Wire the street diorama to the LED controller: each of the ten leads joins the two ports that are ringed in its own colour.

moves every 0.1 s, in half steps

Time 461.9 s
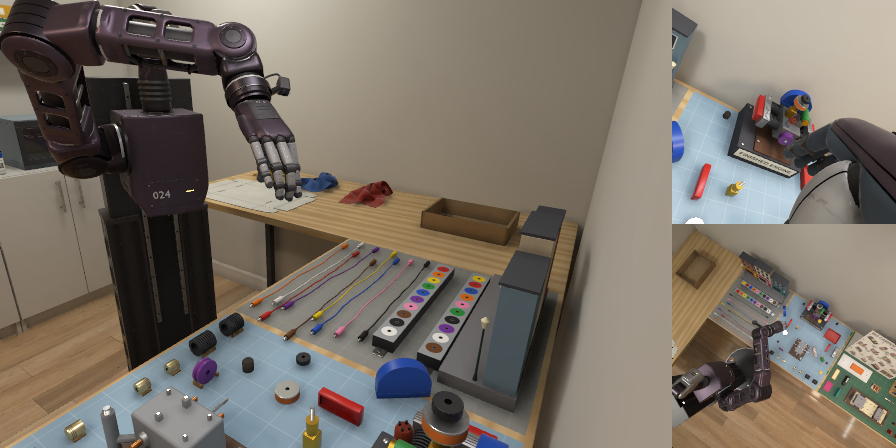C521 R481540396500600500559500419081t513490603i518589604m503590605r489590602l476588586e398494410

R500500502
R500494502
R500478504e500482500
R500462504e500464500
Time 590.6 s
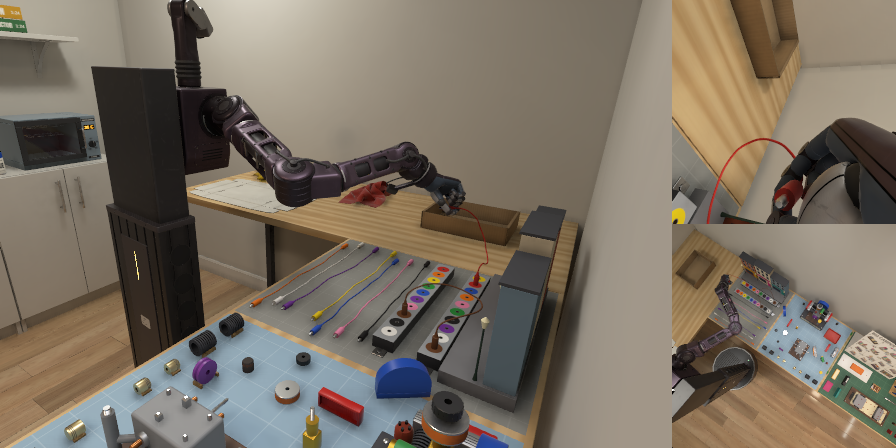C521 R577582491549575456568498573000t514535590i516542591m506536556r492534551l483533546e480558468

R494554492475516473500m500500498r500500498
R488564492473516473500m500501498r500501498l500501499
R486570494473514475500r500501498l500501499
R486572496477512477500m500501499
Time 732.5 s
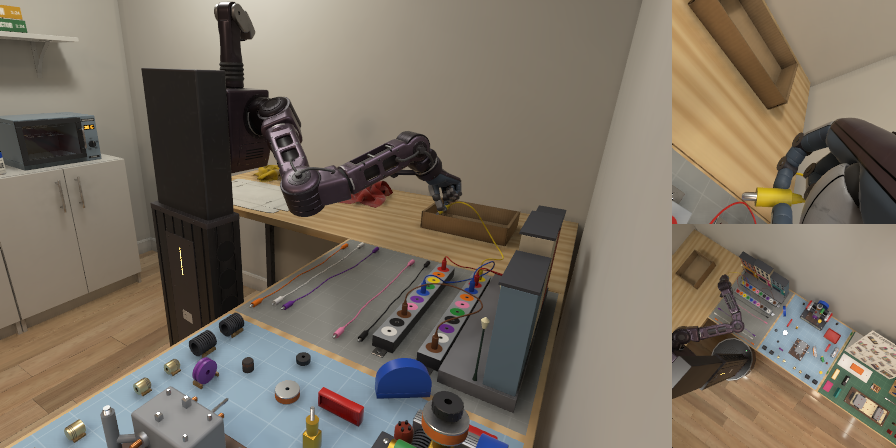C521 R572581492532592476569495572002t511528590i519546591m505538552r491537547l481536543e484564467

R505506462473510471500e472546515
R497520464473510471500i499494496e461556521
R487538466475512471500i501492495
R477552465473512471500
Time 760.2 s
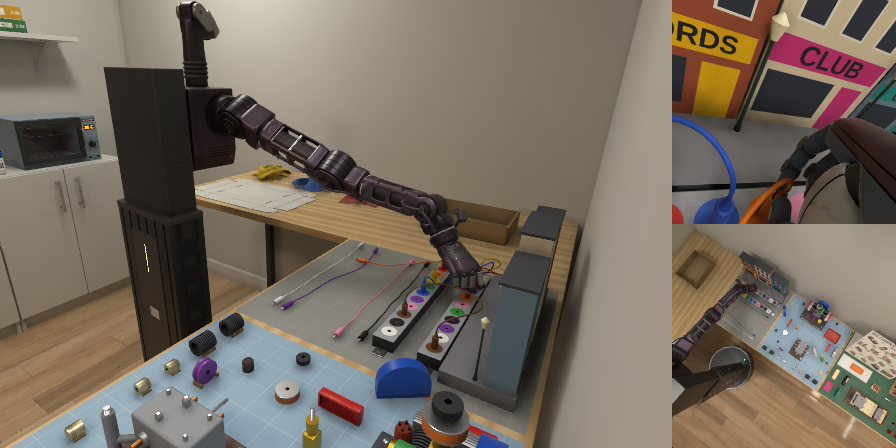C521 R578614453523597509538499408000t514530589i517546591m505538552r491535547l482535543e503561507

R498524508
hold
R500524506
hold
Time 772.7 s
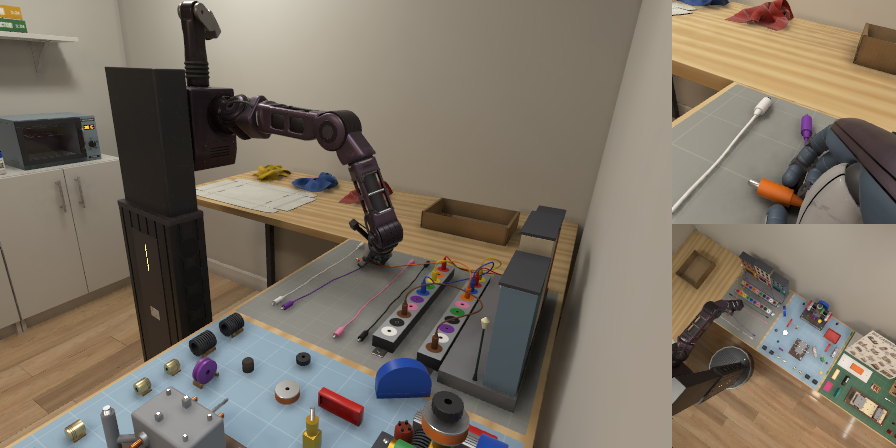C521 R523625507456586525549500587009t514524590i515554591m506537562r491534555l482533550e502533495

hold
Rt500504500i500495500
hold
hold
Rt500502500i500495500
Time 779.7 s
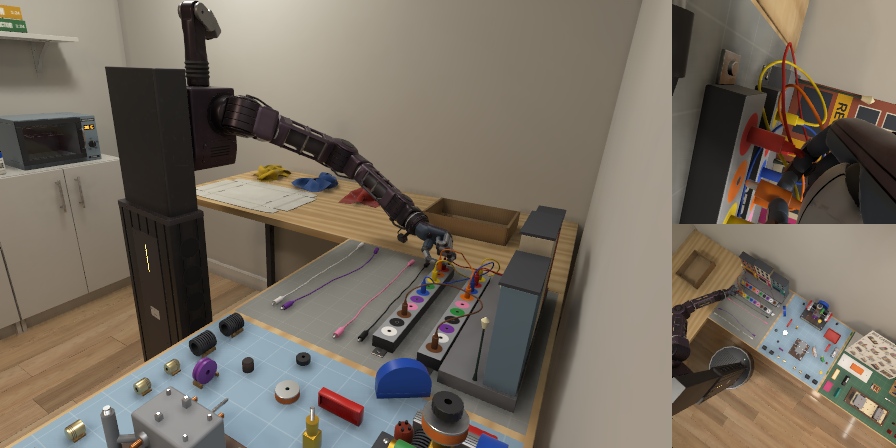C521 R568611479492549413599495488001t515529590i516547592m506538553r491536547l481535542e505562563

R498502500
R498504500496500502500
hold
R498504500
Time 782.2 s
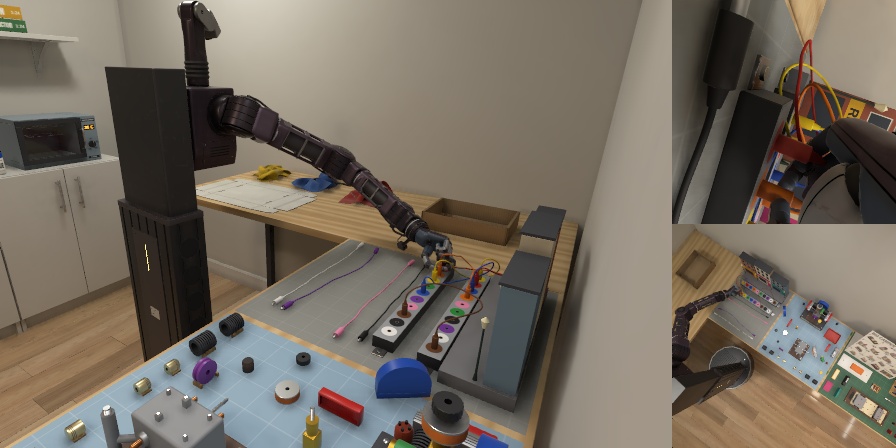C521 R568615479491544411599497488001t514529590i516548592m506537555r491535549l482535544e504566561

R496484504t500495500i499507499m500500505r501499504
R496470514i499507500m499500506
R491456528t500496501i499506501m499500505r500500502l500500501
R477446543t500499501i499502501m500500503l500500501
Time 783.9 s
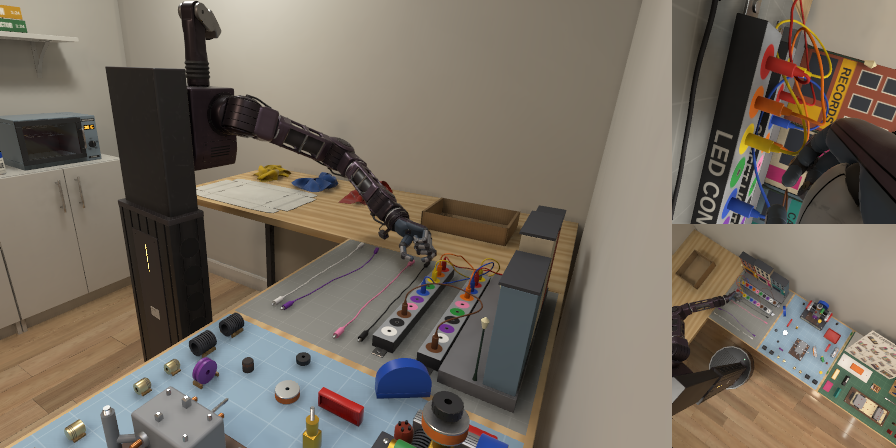C521 R553607475487548413599498484009t514525591i515555592m506537562r492534555l482532550e503563566

R346526303528530497500e513558354
R334496319532538493500e507538352
R346474355530540491500e500518366
R379464400524536489500e497502396
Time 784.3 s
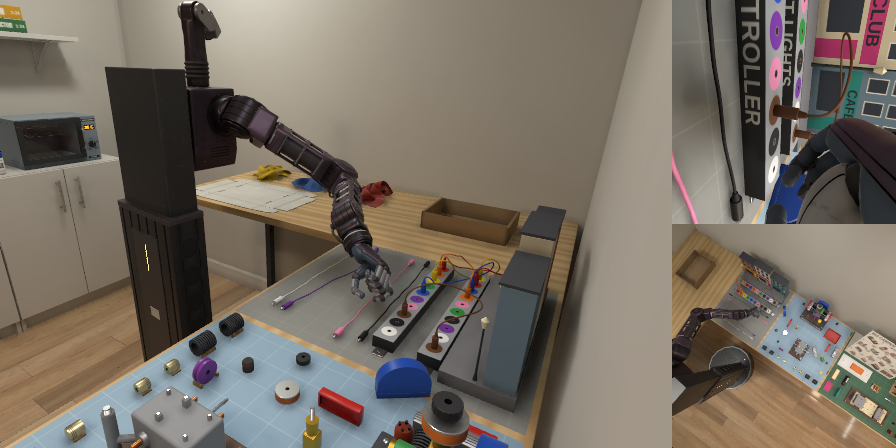C521 R516610433469567433591500459009t514525591i515555592m506537562r492534555l482532550e504572536

R424470446516526493500e498496434
R467486481508512496500
hold
R500498504
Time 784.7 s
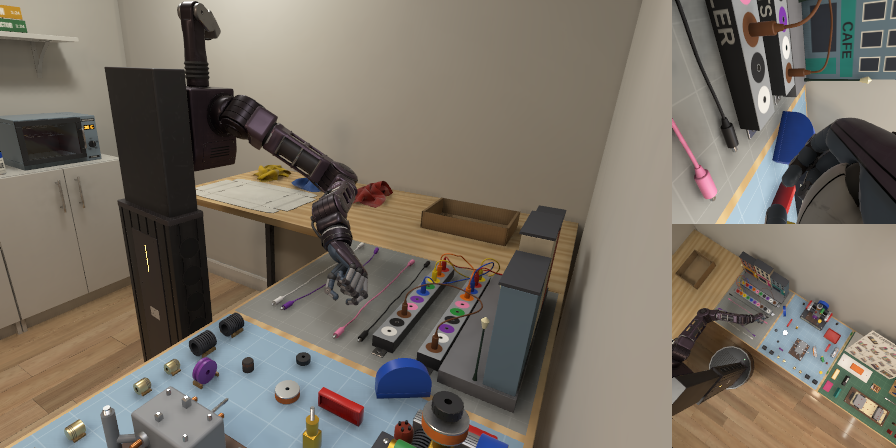C521 R506607425465573442586500448009t514525591i515555592m506537562r492534555l482532550e504572527

hold
hold
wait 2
R500500504
hold
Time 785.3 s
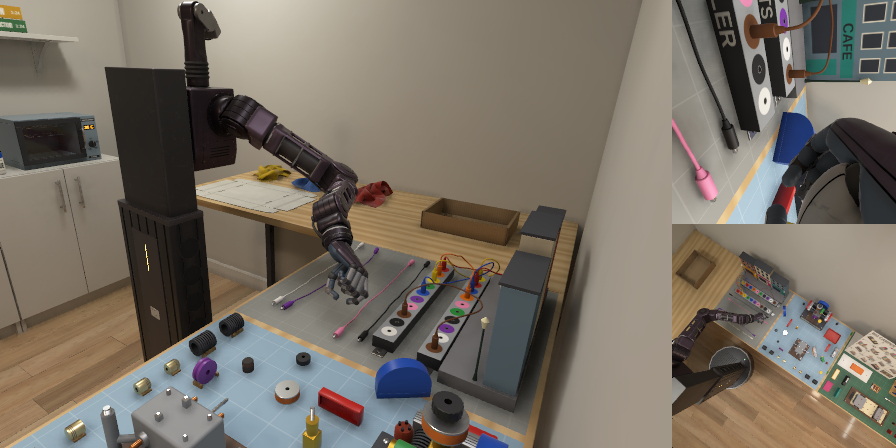C521 R506607426465573442586500448009t514525591i515555592m506537562r492534555l482532550e504572528

hold
hold
R500518502
R500538502
R500546502
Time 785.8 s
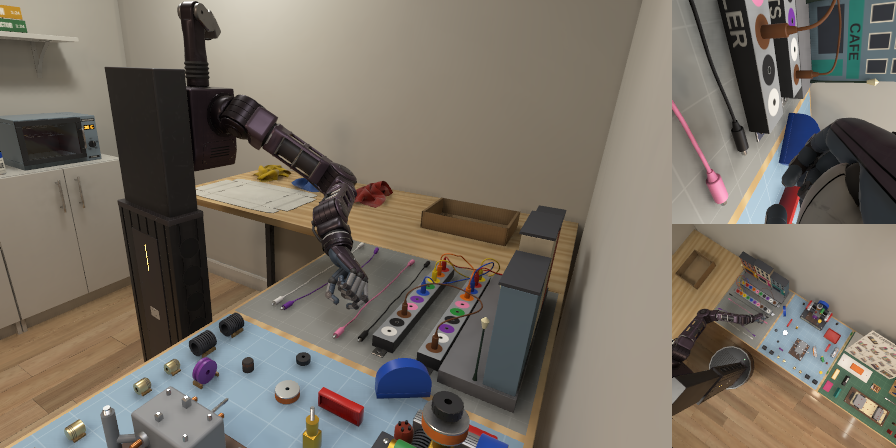C521 R506610426465573442586500448009t514525591i515555592m506537562r492534555l482532550e503574528

R498542502
R498526502
hold
hold
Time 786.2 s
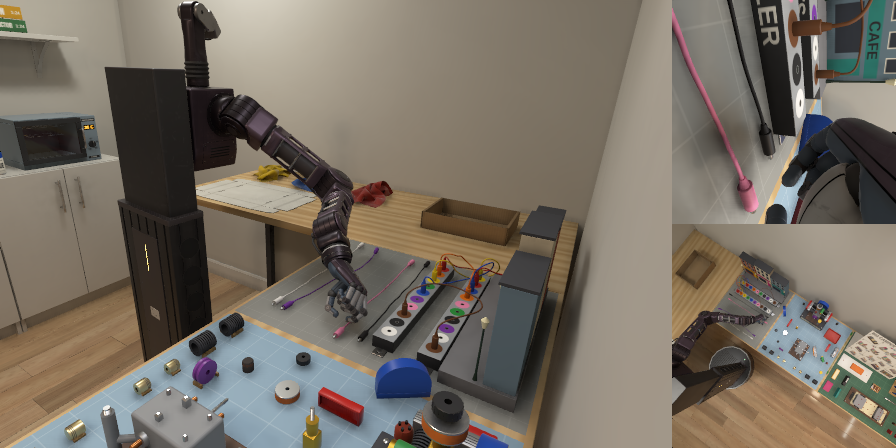C521 R506617426465573442586500448009t514525591i515555592m506537562r492534555l482532550e501577528

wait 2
R498506500
R498514498500498500500
R498522498
R496528498500498498500
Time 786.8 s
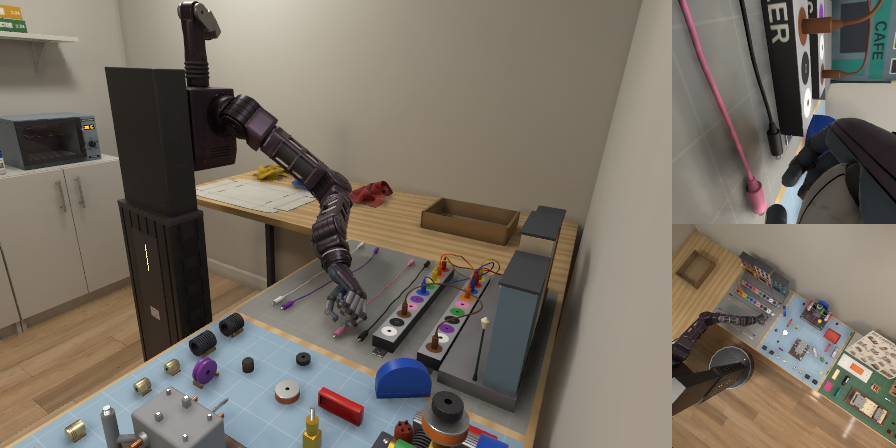C521 R506620425465573441586500449009t514525591i515555592m506537562r492534555l482532550e499578527

R496528500
R496524502500498500500e492506494
R496516502e496502496
R498508502
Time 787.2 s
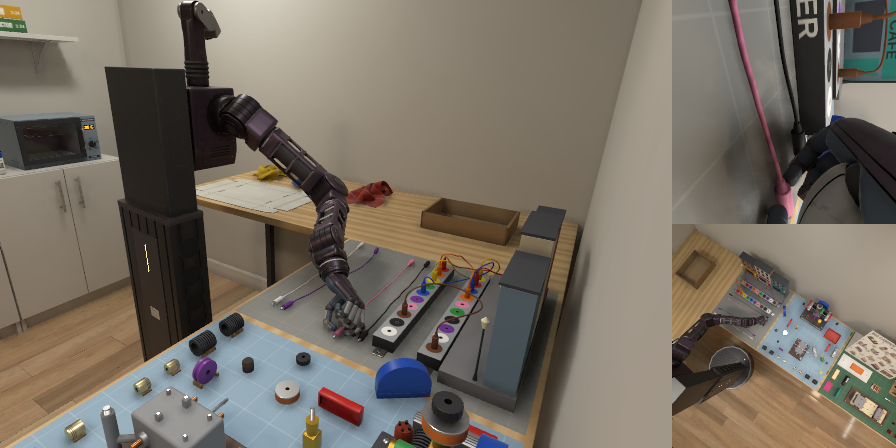C521 R506625425466573441587500450008t514525590i515554592m506537562r492534555l482532550e497580526

hold
Rt501499500
Ri500499500
hold
Rt501504500i501495500
hold
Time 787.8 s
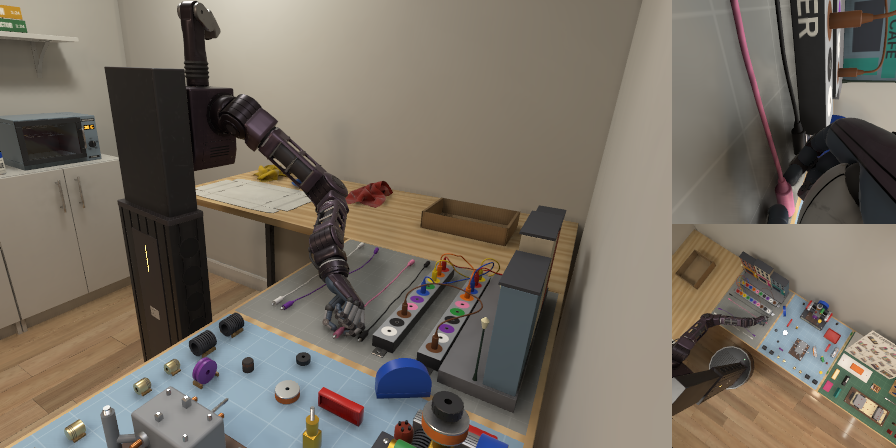C521 R505625425466573441587499450008t514525590i515554591m506537562r492534555l482532550e497581526

hold
Ri500495500
hold
Ri500495500
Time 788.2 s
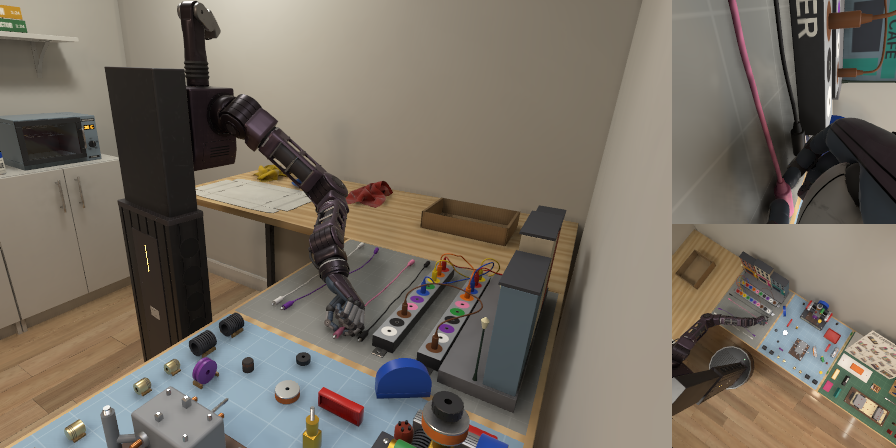C521 R506625425466573441587499450003t514528590i515552592m506537562r492534555l482532550e497581526

Rt500498500i500499500
Rt501502499i501496498m500500499l501500499
Rt501506497i501493496m500500497r500500498l501500498
Rt501509496i502490495
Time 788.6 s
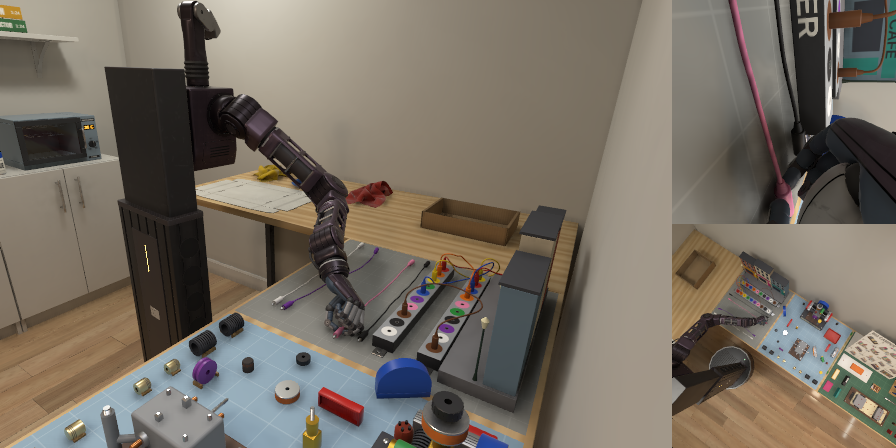C521 R506625425466573441587499450002t514529589i515550590m506537561r492534555l482532549e497581526

Rm500500497r500500497l501500498
R500504504m500500497l501500498
R498502504r500500498
R498500504m500500497r500500498l500500498
R500496504r500500498l500500498
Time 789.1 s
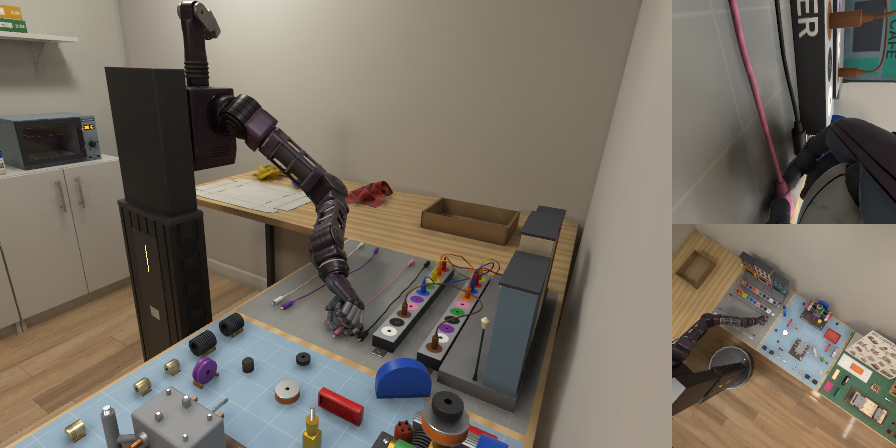C521 R505625425466573441587500450002t514529589i515550591m506537557r492534551l483533546e497581526

R500492504
R498484502t501507497i501492497m500500498r499500498l500501498
R498478500t501504498i501495498m500500498r499500498
R498476502t501503499i501496499r500501498
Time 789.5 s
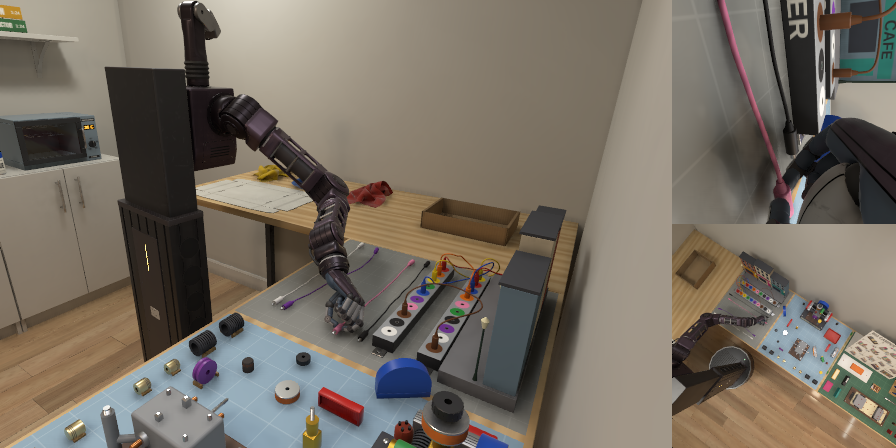C521 R505622425466573441587500450002t515529590i515550591m506537554r492534549l482533544e498580527

R500484502m500501499r500501499l500501499
hold
Rt500504498i500495498r500501500
R498498502
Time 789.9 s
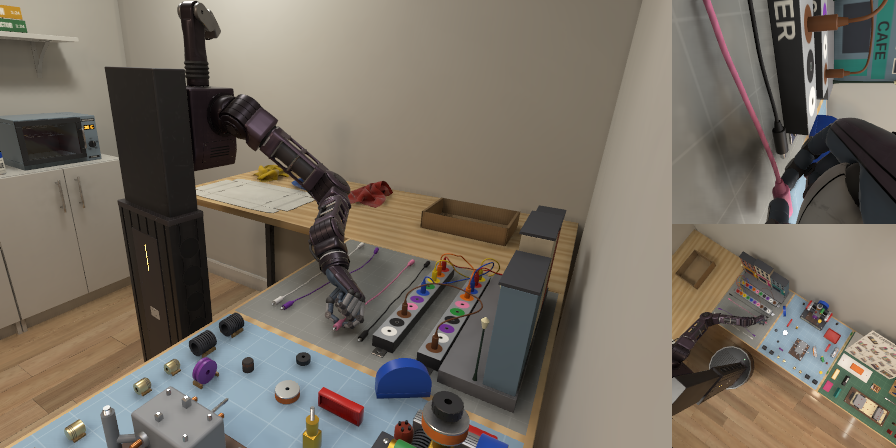C521 R506620425466573441587500450002t515529590i516549592m506538553r492535548l482534543e499579527

R500496502t501506498r500501500
R506488504504504496500t501508497i502493497l500501500
R514476506510508494500r499501499
R526460511518514489500i501492496
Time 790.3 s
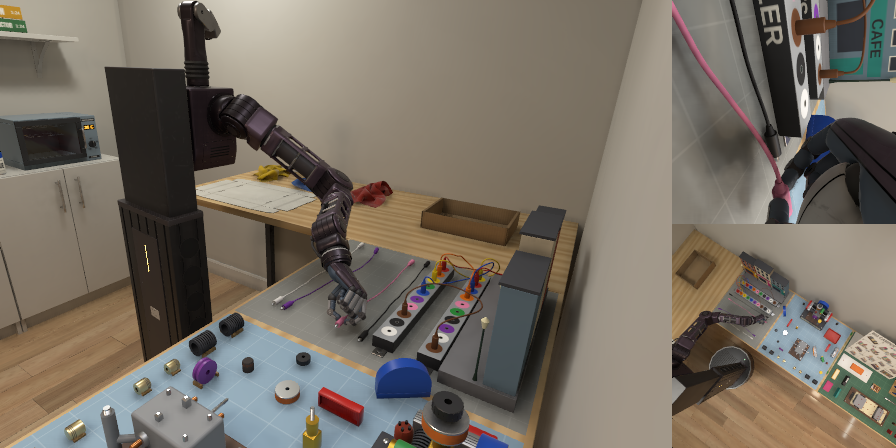C521 R507618426466576445585500448002t515529590i516549592m506538553r492536548l482535543e501575526

R534446513522520485500
R536438513525522481500m500500499
R538438513525522481500
R540444513525522479500
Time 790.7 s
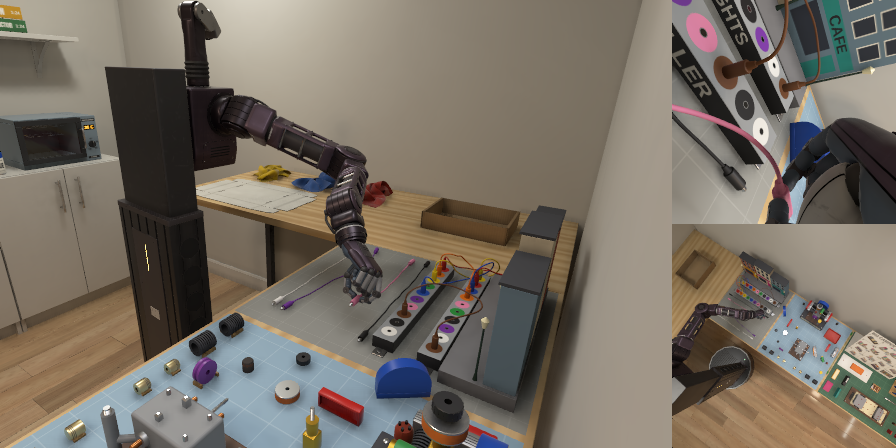C521 R515606429470588464576500435002t515529591i515549592m506538553r491536547l482535543e510558524

R540450515525522477500
R542454515523524477500
R545460517523524477500
R547468517521522475500t501509495i502491495
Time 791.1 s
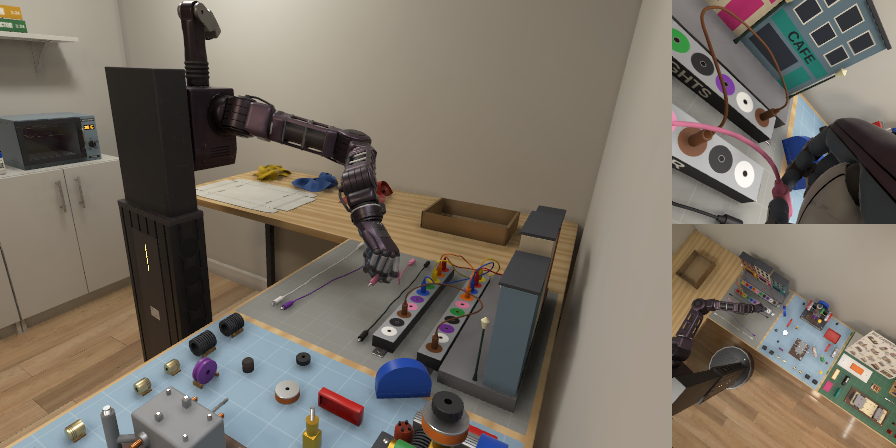C521 R523598432479596482565500424002t515529591i515549592m506538552r491536547l482535543e512547522

R547474519519522473500t501511494i502490494
R549478520517522473500t501512493i502488493
R551482522517522473500t501514492i503487492
R551486522517522473500t502515491i502485490
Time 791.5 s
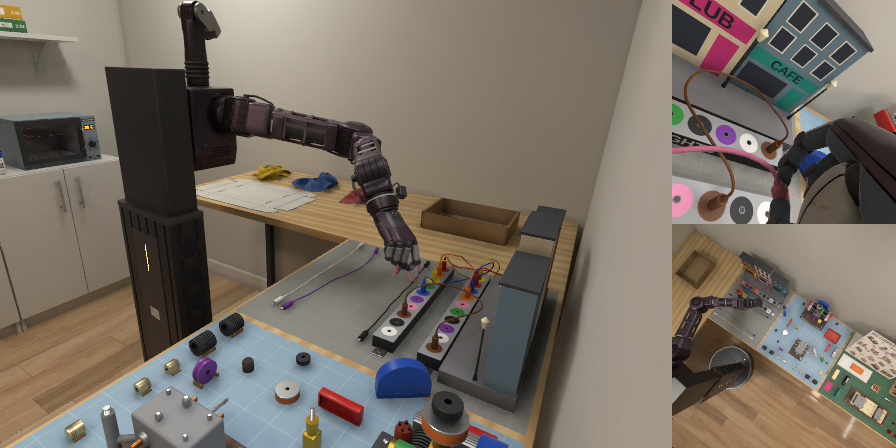C521 R536593436499600499551500414000t514530589i520548592m506538552r491536547l482535543e513543522

R551486522515522470500t503515491i499485489
R551488522513522470500t505515492
R553490522513522468500t504513493i503486491
R551492522511522468500t503509497i502491495l500500499
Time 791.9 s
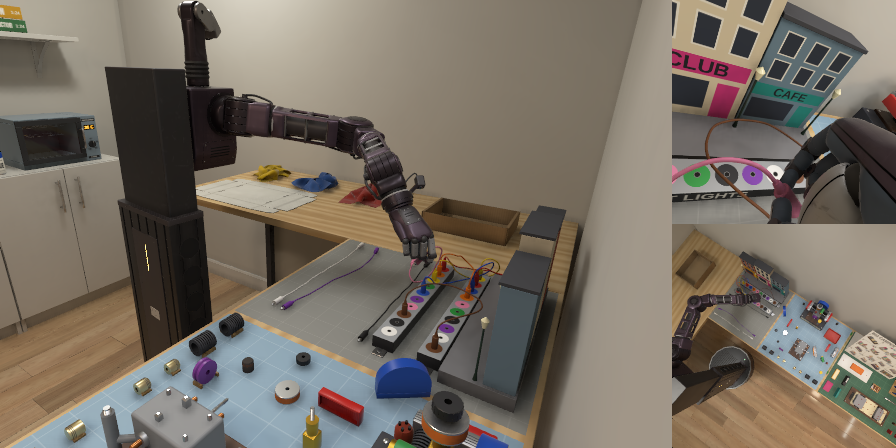C521 R548590441522597508535500406000t514530589i516549592m506538552r491536547l482535543e514540523

R549494522509522468500t502507497i501492495
R547498521507524468500i501492496
R545504519507524468500t502507497
R545512517505522468500
